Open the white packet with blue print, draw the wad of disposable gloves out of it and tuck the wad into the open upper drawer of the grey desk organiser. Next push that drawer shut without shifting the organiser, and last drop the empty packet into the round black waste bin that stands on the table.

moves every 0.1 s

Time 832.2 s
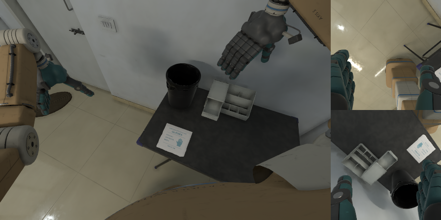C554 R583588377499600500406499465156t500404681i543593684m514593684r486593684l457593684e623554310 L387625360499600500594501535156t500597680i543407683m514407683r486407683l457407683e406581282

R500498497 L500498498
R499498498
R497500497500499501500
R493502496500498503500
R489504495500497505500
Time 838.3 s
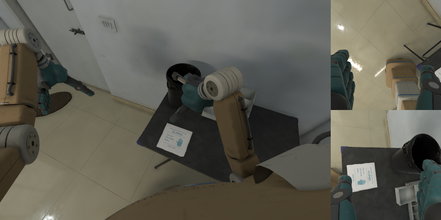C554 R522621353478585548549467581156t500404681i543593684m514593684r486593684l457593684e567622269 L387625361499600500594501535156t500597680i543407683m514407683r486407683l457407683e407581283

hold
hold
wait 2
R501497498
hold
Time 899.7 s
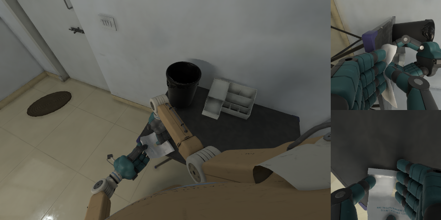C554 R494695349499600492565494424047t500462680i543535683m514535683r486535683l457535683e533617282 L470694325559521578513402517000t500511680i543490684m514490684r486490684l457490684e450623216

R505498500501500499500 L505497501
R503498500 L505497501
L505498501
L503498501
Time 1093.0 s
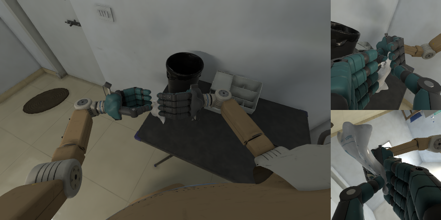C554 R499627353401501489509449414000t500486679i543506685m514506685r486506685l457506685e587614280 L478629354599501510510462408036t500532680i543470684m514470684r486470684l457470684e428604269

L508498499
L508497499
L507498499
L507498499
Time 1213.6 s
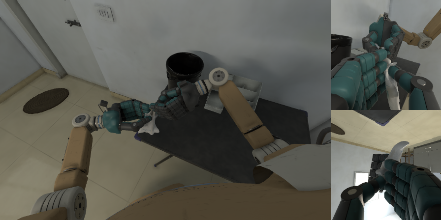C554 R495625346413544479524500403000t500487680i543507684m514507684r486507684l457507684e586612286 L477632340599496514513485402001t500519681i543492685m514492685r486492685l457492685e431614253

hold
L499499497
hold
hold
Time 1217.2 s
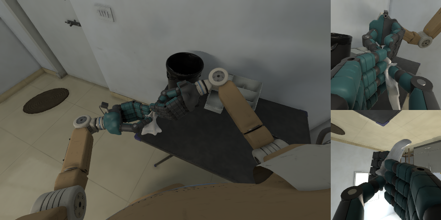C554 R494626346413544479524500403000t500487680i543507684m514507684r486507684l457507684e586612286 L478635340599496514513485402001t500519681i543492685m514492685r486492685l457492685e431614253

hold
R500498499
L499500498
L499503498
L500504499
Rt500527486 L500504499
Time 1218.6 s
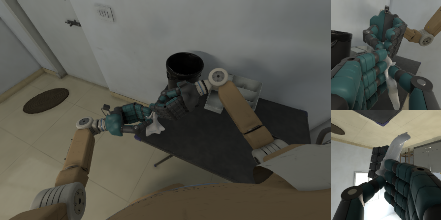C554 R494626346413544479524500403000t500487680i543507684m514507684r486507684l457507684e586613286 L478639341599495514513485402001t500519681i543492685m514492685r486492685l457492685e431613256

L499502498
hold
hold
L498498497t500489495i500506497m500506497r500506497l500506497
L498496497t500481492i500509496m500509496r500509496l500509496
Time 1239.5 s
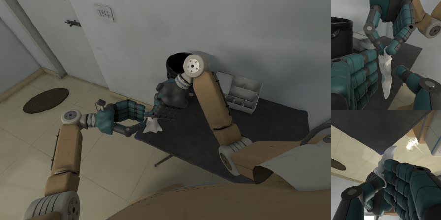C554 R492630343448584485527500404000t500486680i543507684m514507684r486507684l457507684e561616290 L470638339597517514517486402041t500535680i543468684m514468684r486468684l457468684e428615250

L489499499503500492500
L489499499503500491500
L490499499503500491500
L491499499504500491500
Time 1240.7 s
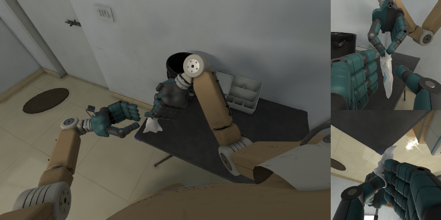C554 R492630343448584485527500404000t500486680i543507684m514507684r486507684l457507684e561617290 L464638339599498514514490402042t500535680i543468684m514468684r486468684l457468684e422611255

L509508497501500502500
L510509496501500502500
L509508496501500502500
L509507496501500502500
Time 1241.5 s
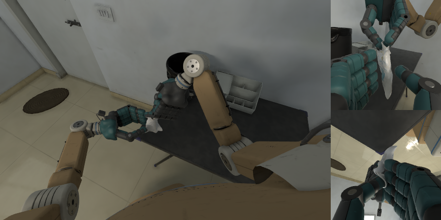C554 R492630343448584485527500404000t500486680i543507684m514507684r486507684l457507684e561617290 L472645338599502514514493401041t500535680i543468684m514468684r486468684l457468684e427612255

L509501498
L509500498
L508499499
L508499499
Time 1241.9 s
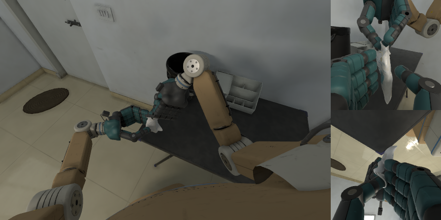C554 R492630343448584485527500404000t500486680i543507684m514507684r486507684l457507684e560617290 L475646338599502514514493401040t500535680i543468684m514468684r486468684l457468684e429613255

L507499499
L505499499
hold
hold
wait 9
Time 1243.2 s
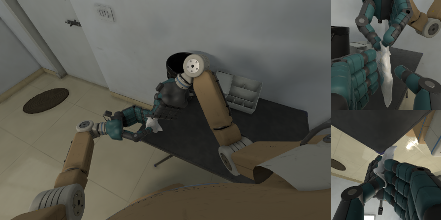C554 R492630343448584485527500404000t500487680i543507684m514507684r486507684l457507684e560617290 L477647338599502514514493401040t500535680i543468684m514468684r486468684l457468684e431613255

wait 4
L500498498t500495500i500505500m500505500r500505500l500505500
L500498497i500506500m500506500r500506500l500506500
Lt500495500i500506500m500506500r500506500l500506500
L500498497t500495500i500506500m500506500r500506500l500506500
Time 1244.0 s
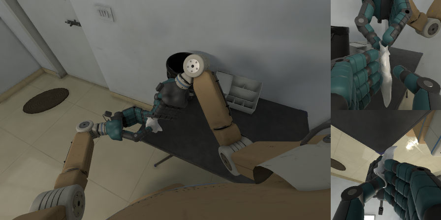C554 R492630343448584485527500404000t500487680i543507684m514507684r486507684l457507684e560617290 L477646338599502514514493401030t500530680i543474684m514474684r486474684l457474684e431613254

Lt500495500i500506500m500506500r500506500l500506500
L500498497t500495500i500506500m500506500r500506500l500506500
Lt500495500i500506500m500506500r500506500l500506500
Lt500495500i500506500m500506500r500506500l500506500
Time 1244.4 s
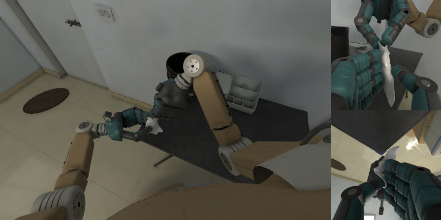C554 R492630343448584485527500404000t500487680i543507684m514507684r486507684l457507684e560617290 L477646337599502514514493401018t500525680i543481684m514481684r486481684l457481684e431614253

Lt500495500i500506500m500506500r500506500l500506500
Lt500495500i500506500m500506500r500506500l500506500
Lt500495500i500506500m500506500r500506500l500506500
Lt500495500i500506500m500506500r500506500l500506500
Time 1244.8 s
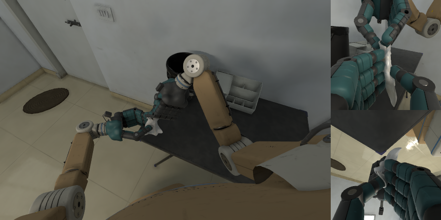C554 R492630343448584485527500404000t500487680i543507684m514507684r486507684l457507684e560617290 L477646337599502514514493401008t500521680i543488684m514488684r486488684l457488684e431614254

Lt500495500i500506500m500506500r500506500l500506500
Lt500495499i500506499m500506499r500506499l500506499
Lt500494500i500507499m500507499r500507499l500507499
hold
Lt500490496i500505498m500505498r500505498l500505498
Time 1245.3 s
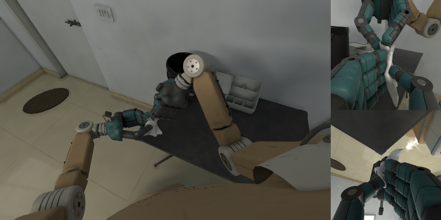C554 R492630343448584485527500404000t500487680i543507684m514507684r486507684l457507684e560617290 L477646337599502514514493401001t500519682i543493685m514493685r486493685l457493685e431614254

Lt500478490i500510495m500510495r500510495l500510495
Lt500470484i500514493m500514493r500514493l500514493
Lt500471485
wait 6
R501496499
R501494499
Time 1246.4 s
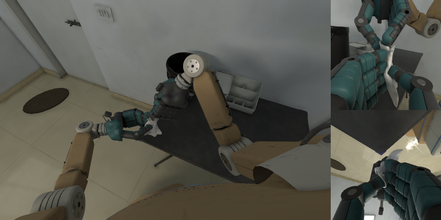C554 R492630343448584485527500404000t500487680i543507684m514507684r486507684l457507684e561616290 L477646337599502514514493401000t500518681i543493684m514493684r486493684l457493684e431614253

R501493500
R501494500
R501495499
hold
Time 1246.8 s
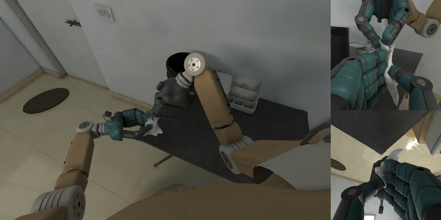C554 R492629343448584485527500404000t500487680i543507684m514507684r486507684l457507684e561616291 L477646338599502514514493401000t500518681i543493684m514493684r486493684l457493684e431614254

hold
hold
R499499499
R499500499
R498501499
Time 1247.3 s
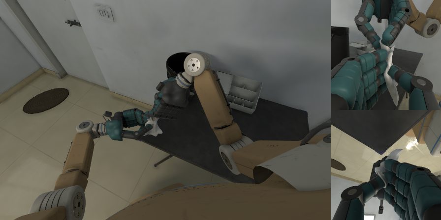C554 R492629343448584485527500404000t500487680i543507684m514507684r486507684l457507684e561616291 L477646338599502514514493401000t500518681i543493684m514493684r486493684l457493684e431614253

R498502499
hold
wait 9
Rt500521489i500493496m500493496r500493496l500493496
Rt500504496i500504498m500504498r500504498l500504498
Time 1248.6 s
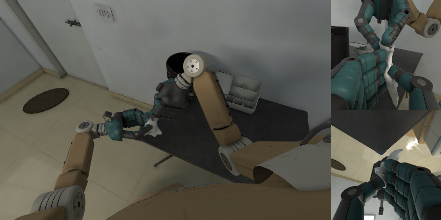C554 R492630343448584485527500404000t500487680i543507684m514507684r486507684l457507684e560616290 L477646337599502514514493401000t500518681i543493684m514493684r486493684l457493684e431614253

Rt500490500i500514500m500514500r500514500l500514500
Rt500486501i500514500m500515500r500515500l500514500
Rt500485501m500514500r500514500
Rt500491501m500506500r500506500
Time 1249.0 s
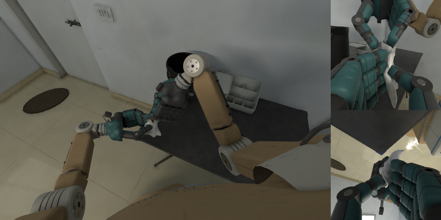C554 R492630343448584485527500404018t500478680i543522684m514522684r486522684l457522684e561616290 L477647337599502514514493401000t500518681i543493684m514493684r486493684l457493684e431614253

Rm500502500r500502500
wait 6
Rt500498500i500502500m500502500r500502500l500502500
R501496499t500493500i500507500m500507500r500507500l500507500
R504492499t500490500i500510500m500510500r500510500l500510500
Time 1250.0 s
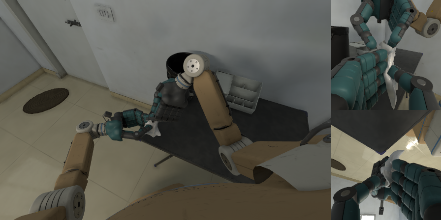C554 R492630343448584485527500404027t500472680i543525684m514525684r486525684l457525684e561616290 L477646337599502514514493401000t500518681i543493684m514493684r486493684l457493684e431614254

R506489500
R507488501t500498500i500501500m500501500r500501500l500501500
R508490501499500502500t500496500i500503500m500503500r500503500l500503500
R509492501498501504500t500495500i500504500m500504500r500504500l500504500
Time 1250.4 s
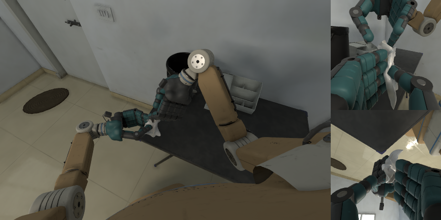C554 R495626344447583485527500404040t500466680i543532684m514532684r486532684l457532684e566614294 L477646337599502514514493401000t500518681i543493684m514493684r486493684l457493684e431614253

R512494502496502506500
R514496503494502508500
R517499504493503511500 L500497499
R518500504492504513500
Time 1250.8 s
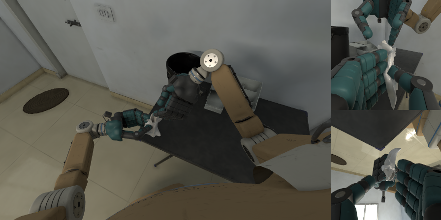C554 R501624346437575481524495403049t500461681i543536684m514536684r486536684l457536684e581610294 L477646337599502514514493401000t500518681i543493684m514493684r486493684l457493684e431614253

R518501504491504514500 L500495498
R517503504491504515500 L500493498
R514505503491504514500 L499492498
R511506502491504514500 L499491498
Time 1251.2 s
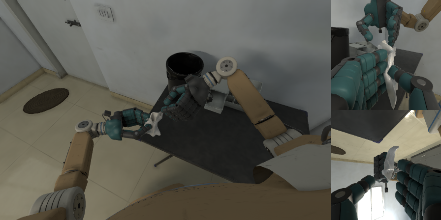C554 R507625348423559476520487403049t500461680i543536684m514536684r486536684l457536684e595606291 L477645337599502514514493401000t500518681i543493684m514493684r486493684l457493684e431614253

R508507501491504513500 L499491498
R507509500491504512500 L500492498
R504510500491503512500 L500492498
R502511499490503512500 L500492499
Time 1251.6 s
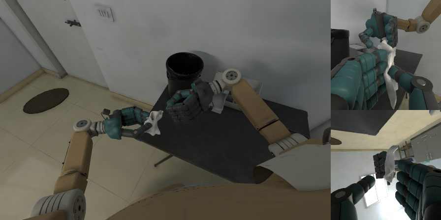C554 R511629349411537474518476405049t500461680i543536684m514536684r486536684l457536684e596607287 L477642337599503514514493401000t500518681i543493684m514493684r486493684l457493684e431615251

R501512498490503512500 L499492499
R500512498490503512500 L499491499
R500507498494502508500 L500491498
R499501498498500503500 L500492498
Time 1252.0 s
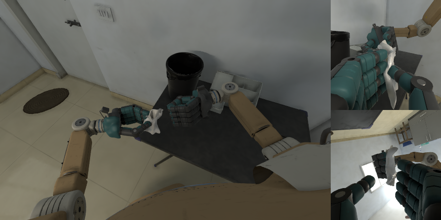C554 R511634349405518473519466408049t500461680i543536684m514536684r486536684l457536684e592610286 L477639337599502514514493401000t500518681i543493684m514493684r486493684l457493684e431615250

L500494498
hold
hold
R495501495499501500500
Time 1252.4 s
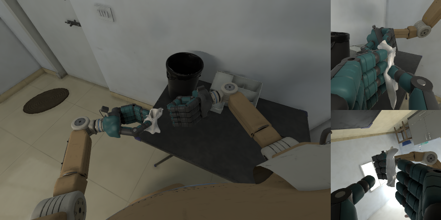C554 R511634348405517473520466408049t500461680i543536684m514536684r486536684l457536684e592610286 L477638337599502514514493401000t500518681i543493684m514493684r486493684l457493684e432615250

R491503492498501501500
R489504490497502502500
R489503491497502502500
R489503491498501501500
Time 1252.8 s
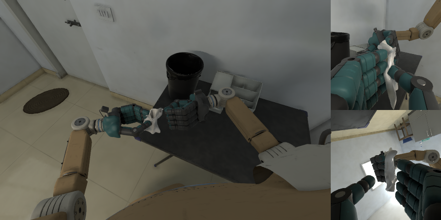C554 R507636345404514475519463409049t500461680i543536684m514536684r486536684l457536684e589612282 L477638337599502514514493401000t500518681i543493684m514493684r486493684l457493684e432615250

R490502492498501501500
R490502492498501501500
R490502492498501501500t500501500i500499500m500499500r500499500l500499500
R490501493
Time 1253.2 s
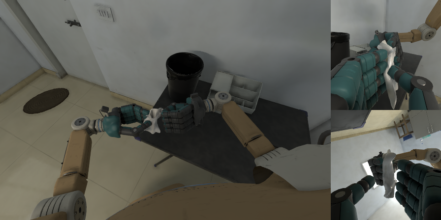C554 R502638342404512476518460410049t500461680i543536684m514536684r486536684l457536684e586614279 L477638337599502514514493401000t500518681i543493684m514493684r486493684l457493684e432615250

R490501494499501501500
R491501495
R491500495
R491499496
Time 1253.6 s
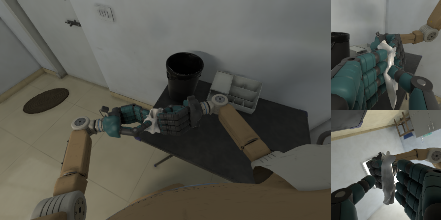C554 R498639341403510476518460410048t500461681i543535684m514535684r486535684l457535684e584616277 L477638338599502514514493401000t500518681i543493684m514493684r486493684l457493684e432615250

R491500497
R492500497
R492499497
R492499497
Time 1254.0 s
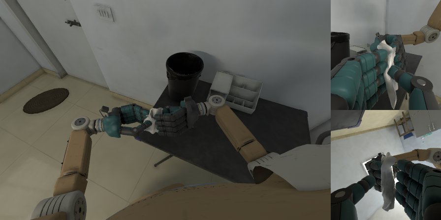C554 R495640340403510476518460410048t500461681i543535684m514535684r486535684l457535684e581617277 L477638338599502514514493401000t500518681i543493684m514493684r486493684l457493684e432615250

R492499497
R495498497
hold
hold
